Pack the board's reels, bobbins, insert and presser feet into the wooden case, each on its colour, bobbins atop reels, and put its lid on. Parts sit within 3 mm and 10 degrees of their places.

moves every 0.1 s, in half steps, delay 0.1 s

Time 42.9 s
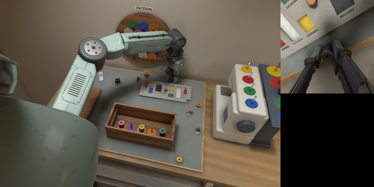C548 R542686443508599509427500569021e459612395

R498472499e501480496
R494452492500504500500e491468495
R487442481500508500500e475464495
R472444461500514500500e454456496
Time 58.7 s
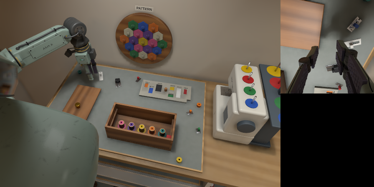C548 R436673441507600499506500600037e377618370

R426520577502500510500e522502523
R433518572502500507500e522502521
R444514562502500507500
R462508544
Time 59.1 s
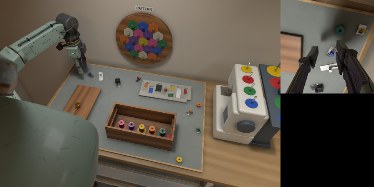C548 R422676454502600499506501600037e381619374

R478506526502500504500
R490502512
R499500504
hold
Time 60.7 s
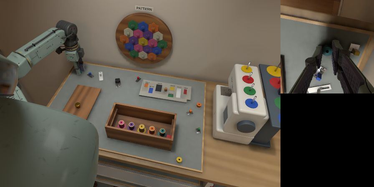C548 R418688459500600500506500600019e382626376

R500486500e498486496
R501470498500500500492
R508450494
R518442484
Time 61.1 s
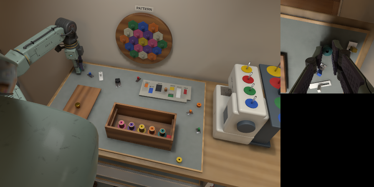C548 R419680458500600500506500600018e382622376

R536444465e492466488
R554456446500500500500e489470485
R569472435e489478485
R578484427e492488491
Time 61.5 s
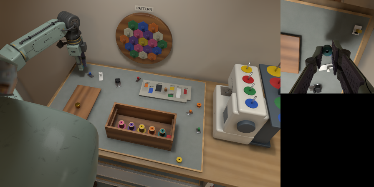C548 R432672447499600501506499600018e380616373

R581486424e497488495
R582488422e501488498
R582488425e506486502
R584486424e512484507
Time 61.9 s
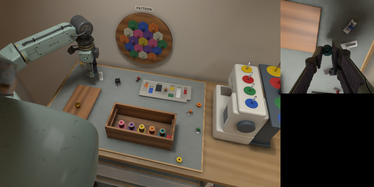C548 R447669433499600501506499600018e380613372

R582486422e517484511
R581488424e521486515
R582486425e524486518
R584486424e533482522
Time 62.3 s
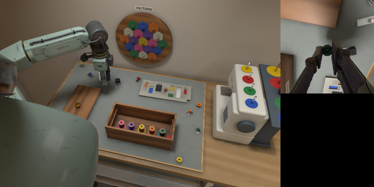C548 R464666417499600501506499600018e384610375

R581486424e539480525
R582486422e545480527
R581488424e554480529
R579490426e557480529
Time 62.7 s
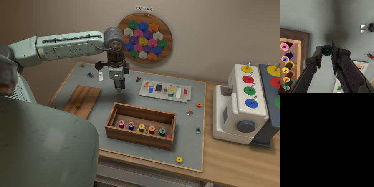C548 R482664401499600501506499600018e394605381

R581492427e565482531
R585496422e573482531
R582500422e577484530
R582502422e582484526
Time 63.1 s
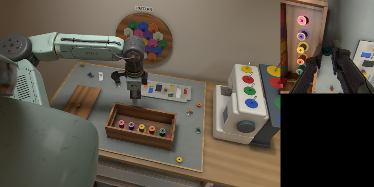C548 R499663385499600501506499600018e409601387

R582502422e591490525
R578504427e592518529
R573504433e589526527
R563506443e575510515
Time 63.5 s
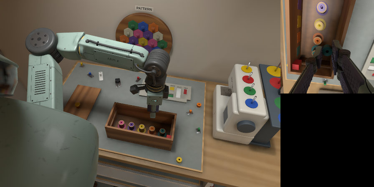C548 R518663368499600501506499600018e429602393

R546504457e556496505
R525502476e527496502
R510500490
R503500497498500499500
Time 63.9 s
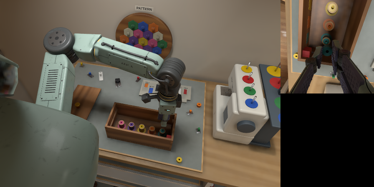C548 R523664364499600501506499600018e438601394

hold
R499500502
R499504502
R500518500
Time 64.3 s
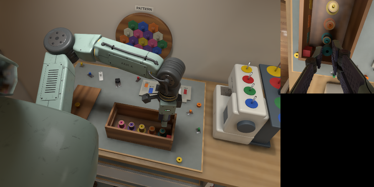C548 R522664364500600500506500600018e437602394

R500536497
R500550497
R501554498e506520505
R500540500
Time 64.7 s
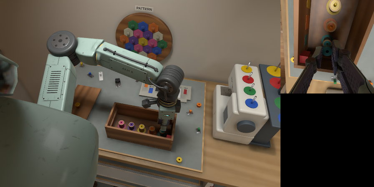C548 R522674363499600500506500600018e438606395

R500526500
R500516500
R500510500
R500506500
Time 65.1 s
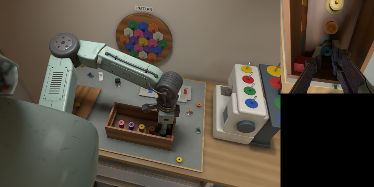C548 R523678363500600500506500600018e439608396

hold
hold
hold
R500500500500500500510
R500500500500500500509
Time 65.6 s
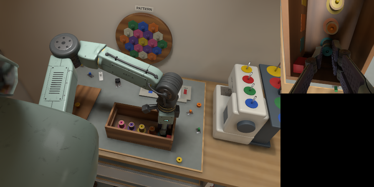C548 R522678363500600500506500600020e439608396

hold
hold
R499492502
R496480502
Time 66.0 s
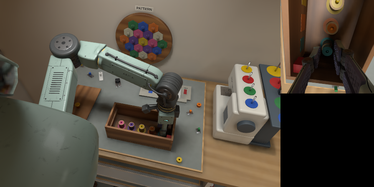C548 R522678363500600500506500600027e438608396

R486460507500500500509
R473440514500502500500e464472491
R454434522e439468486
R433442531500502500500
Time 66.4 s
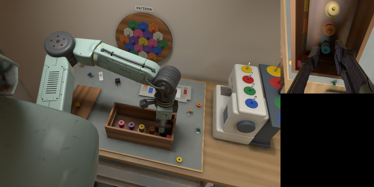C548 R517666366500600500507500600036e430603394

R417462535500504500500
R403480539
R396496539500504503500e386518468
R391504538500504503500e385518457
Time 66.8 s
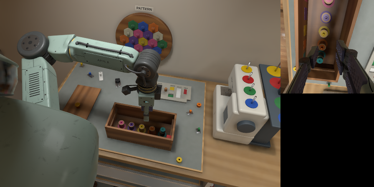C548 R500661373501600500509500600036e408605388

R392506533499506502500e386526450
R391506529e391532441
R392506525502504501500e394536434
R388508522502504501500e399532422
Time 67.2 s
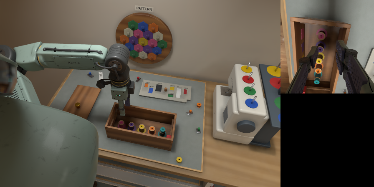C548 R474662380500600500512500599036e384612375

R389512518500504503500
R389516512500504503500
R391518509500504500500e424536401
R390520505499504502500e428508386
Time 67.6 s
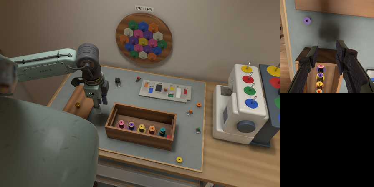C548 R454665382500600500515499599036e365620355

R388522501500504503500e437500378
R388522498500506503500e449518383
R390522495e458538388
R391522491502504501500e472514383
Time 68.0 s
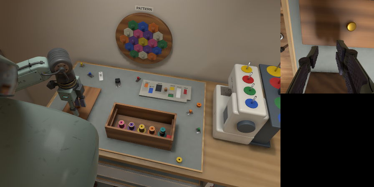C548 R427670382500600500519500598036e354624330

R392522486502504501500e480494377
R389522484500504503500e487500383
R397520483499504502500e495520402
R409518482e500520415
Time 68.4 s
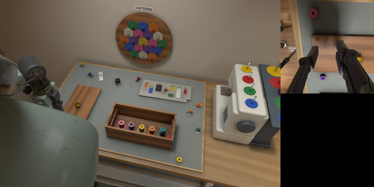C548 R407674379500600501521500598036e351626305

R429514483500502500500
R455508489500502503500
R480504496500502503500
hold
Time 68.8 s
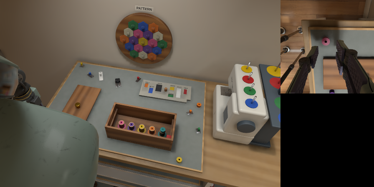C548 R394677375500600500523500597036e352628296

hold
R500500500
hold
R500514500
R500540500
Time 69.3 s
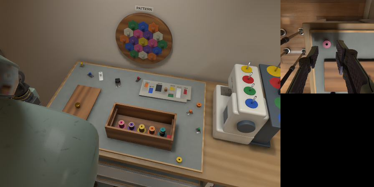C548 R393678375500600501523500597036e352629296

R501550498
R500542500
R500526500500500500476
R500514500
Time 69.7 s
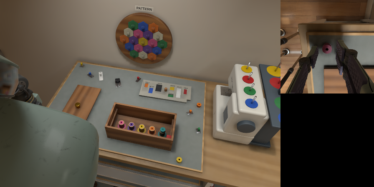C548 R393687375500600500523500597036e352634295

hold
R500502500
hold
hold
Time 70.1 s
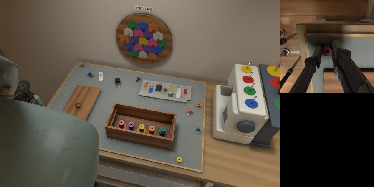C548 R393687375500600500523500597018e352634295

hold
R500500500500500500492
hold
hold
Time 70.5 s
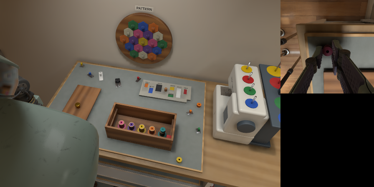C548 R393687375500600500523500597018e352634295

R500488500
R502472501
R509454502
R520442504
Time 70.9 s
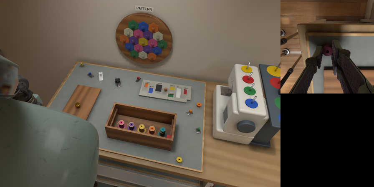C548 R394683375500600500523500597018e352632296

R542446509e497458539
R564456514e495460556
R585468516e501464581
R597478515e505472592
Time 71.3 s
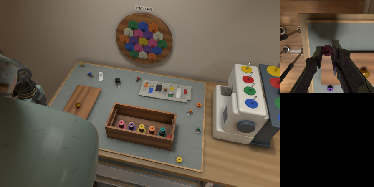C548 R404673377499600500523500597018e351624308

R605480514e510466599
R606482510e517468602
R604482506e524466600
R605482501e533466602
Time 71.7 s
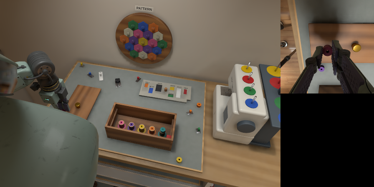C548 R426669380499600500523500597018e355616330

R603482497e541464601
R603482494500500497500e549464598
R603484491e557462594
R604486487e567460592
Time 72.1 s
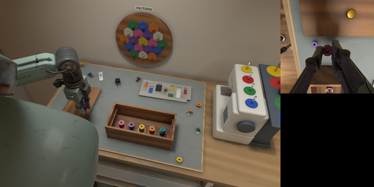C548 R448665380499600500523500597018e365608351

R603490481e577462589
R600494479e579470583
R589500480e575474569
R576506480e566478555
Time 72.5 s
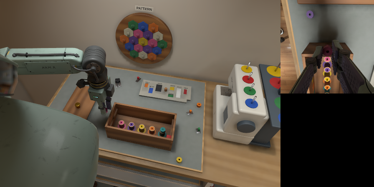C548 R472663376499600500523500597018e382600369

R554506485
R532504490
R514502496
hold
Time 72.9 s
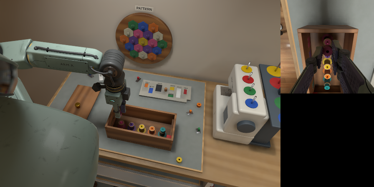C548 R480664373499600500523500597018e390598375

hold
hold
R499520502
R499538502
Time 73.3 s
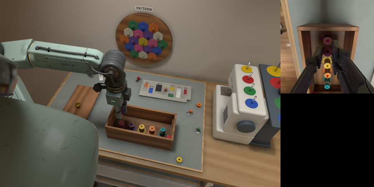C548 R480667373500600500523500597018e389599375

R500552500
R500552500e505516509
R500542500
R500526500
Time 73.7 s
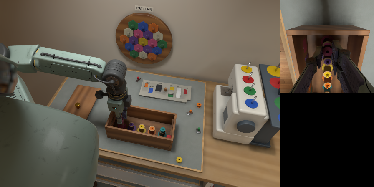C548 R480676374499600500523500597018e390603377

R500514500
R500510500
R500506500
hold
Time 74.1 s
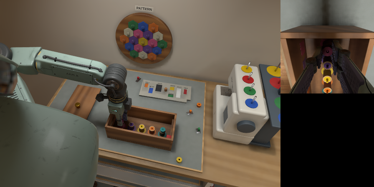C548 R480678373500600501523500597018e390604378

hold
hold
R500500500500500500510
R500500500500500500509
hold
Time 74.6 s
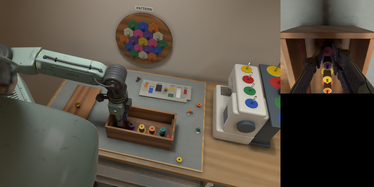C548 R480678373500600501523500597027e390604378

hold
R502492501500500500509
R506480502
R515458504
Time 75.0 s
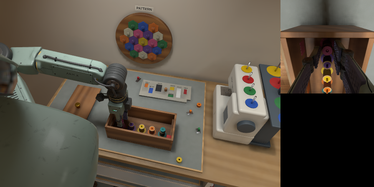C548 R480676374500600500523500597032e391603378

R526436509e522468502
R541426513e537484518
R557434516e554504535
R575458523
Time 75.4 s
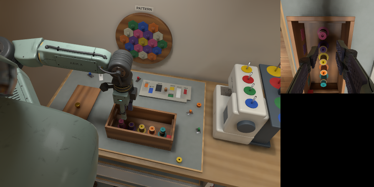C548 R488662376500600501523500597036e398600381

R591482528
R602500530
R608508532e606498535
R610510533e606500528
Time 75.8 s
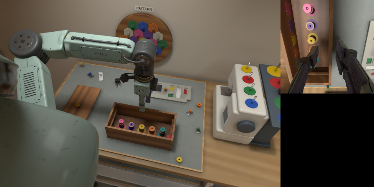C548 R509660383499600500523500597036e419600390

R607512534e603504520
R607516534e604514516
R608522532e605520511
R604528531e599524506
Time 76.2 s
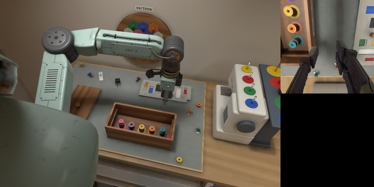C548 R531663390499600500523501597036e441602394

R605536532e601528500
R604540534e600534495
R601540531e598534488
R598538529e595532482
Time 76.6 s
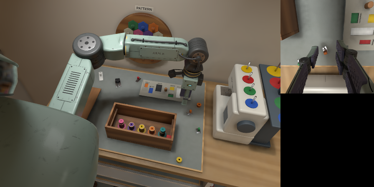C548 R553671397499600499523501597036e463609393

R586536527e585530479
R567528522e566524479
R544518516
R524510509
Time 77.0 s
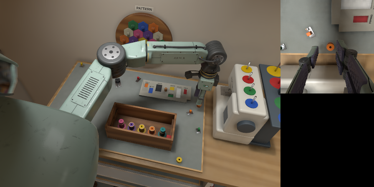C548 R567676401499600500523500597036e478614389

hold
hold
hold
R499526502
